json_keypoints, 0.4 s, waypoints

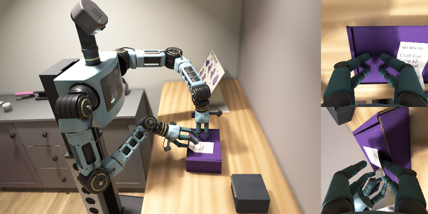R 440 0 956, 83 20 -52, -56 36 -75, 31, tips 18 -24 131, 19 23 131, -19 24 131, -19 -23 131. L 485 92 931, 4 -1 -100, 1 -100 1, 20, tips 19 19 130, 19 -18 129, -19 -17 129, -19 18 129. Base. Camera 526 -849 1643, -21 84 -51, 98 19 -9
{"right": {"points": [340.9, -24.0, 1018.2, 454.6, -8.7, 974.7, 426.3, 9.5, 936.7], "thumb": [18.3, -23.7, 130.9], "index": [18.6, 23.3, 131.0], "middle": [-18.6, 24.0, 131.4], "ring": [-18.6, -23.1, 130.9]}, "left": {"points": [480.8, 93.1, 1051.4, 485.5, 72.0, 931.6, 485.3, 112.2, 931.3], "thumb": [18.8, 18.7, 129.6], "index": [18.6, -17.6, 129.2], "middle": [-18.6, -17.4, 128.9], "ring": [-18.6, 17.7, 129.3]}, "base": [0.0, 0.0, 0.000]}

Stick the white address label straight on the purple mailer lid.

{"right": {"points": [346.4, -12.9, 1022.0, 458.3, -2.6, 972.9, 428.1, 10.0, 933.4], "index": [18.6, 24.3, 131.0], "middle": [-18.6, 23.2, 130.7], "ring": [-18.6, -23.2, 130.8]}, "left": {"points": [481.4, 94.2, 1037.4, 484.6, 70.1, 917.4, 484.3, 118.5, 917.4], "thumb": [18.7, 22.1, 131.2], "index": [18.6, -22.6, 131.1], "middle": [-18.6, -21.9, 130.7], "ring": [-18.6, 21.2, 130.8]}}
